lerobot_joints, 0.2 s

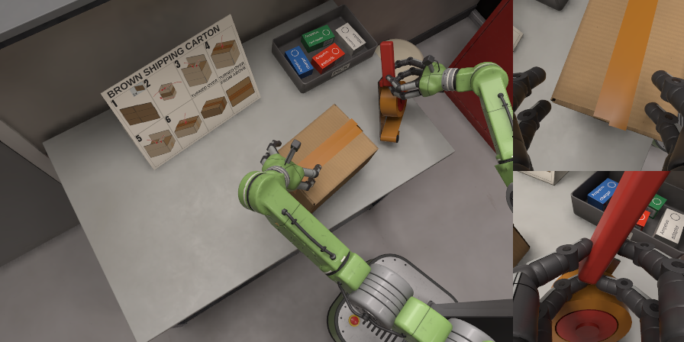R joints 35 -20 59 63 63 -78 55, 594 -373 1026, 79 18 -59, 27 -96 7, 18, tips 21 -11 143, 18 22 147, -18 4 141, -18 -18 146. L joints 1 22 47 39 83 -123 60, 640 44 1098, 9 -64 -76, -99 -14 0, 100, tips 18 58 147, 18 -58 147, -18 -58 147, -18 58 147. Torso joints 825. Base. Camera 489 394 2076, 20 -26 -94, -76 -65 2
{"right_j1.pos": 34.9, "right_j2.pos": -20.1, "right_j3.pos": 59.4, "right_j4.pos": 63.1, "right_j5.pos": 62.7, "right_j6.pos": -77.8, "right_j7.pos": 55.0, "right_grip.pos": 14, "right_thumb_x.pos": 21.2, "right_thumb_y.pos": -11.3, "right_thumb_z.pos": 143.2, "right_index_x.pos": 18.4, "right_index_y.pos": 22.4, "right_index_z.pos": 147.3, "right_middle_x.pos": -18.4, "right_middle_y.pos": 4.2, "right_middle_z.pos": 140.7, "right_ring_x.pos": -18.4, "right_ring_y.pos": -17.8, "right_ring_z.pos": 145.8, "left_j1.pos": 0.8, "left_j2.pos": 22.2, "left_j3.pos": 47.3, "left_j4.pos": 38.7, "left_j5.pos": 83.2, "left_j6.pos": -123.2, "left_j7.pos": 59.7, "left_grip.pos": 79, "left_thumb_x.pos": 18.0, "left_thumb_y.pos": 57.9, "left_thumb_z.pos": 146.9, "left_index_x.pos": 18.4, "left_index_y.pos": -57.8, "left_index_z.pos": 147.0, "left_middle_x.pos": -18.4, "left_middle_y.pos": -57.8, "left_middle_z.pos": 147.1, "left_ring_x.pos": -18.4, "left_ring_y.pos": 58.0, "left_ring_z.pos": 147.1, "t1.pos": 824.9, "forward.pos": 0.0, "left.pos": 0.0, "turn_left.pos": 0.0}

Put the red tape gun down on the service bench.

{"right_j1.pos": 31.2, "right_j2.pos": -17.8, "right_j3.pos": 61.6, "right_j4.pos": 59.1, "right_j5.pos": 53.6, "right_j6.pos": -83.2, "right_j7.pos": 64.2, "right_grip.pos": 2, "right_thumb_x.pos": 18.1, "right_thumb_y.pos": 3.8, "right_thumb_z.pos": 135.6, "right_index_x.pos": 18.9, "right_index_y.pos": -8.3, "right_index_z.pos": 134.6, "right_middle_x.pos": -18.4, "right_middle_y.pos": -15.8, "right_middle_z.pos": 127.7, "right_ring_x.pos": -18.4, "right_ring_y.pos": 13.0, "right_ring_z.pos": 129.8, "left_j1.pos": 0.9, "left_j2.pos": 22.2, "left_j3.pos": 47.3, "left_j4.pos": 38.8, "left_j5.pos": 83.3, "left_j6.pos": -123.2, "left_j7.pos": 59.6, "left_grip.pos": 80, "left_thumb_x.pos": 18.1, "left_thumb_y.pos": 58.3, "left_thumb_z.pos": 146.8, "left_index_x.pos": 18.4, "left_index_y.pos": -58.2, "left_index_z.pos": 146.9, "left_middle_x.pos": -18.4, "left_middle_y.pos": -58.1, "left_middle_z.pos": 147.0, "left_ring_x.pos": -18.4, "left_ring_y.pos": 58.4, "left_ring_z.pos": 147.0, "t1.pos": 825.1, "forward.pos": -0.1, "left.pos": 0.1, "turn_left.pos": 0.0}
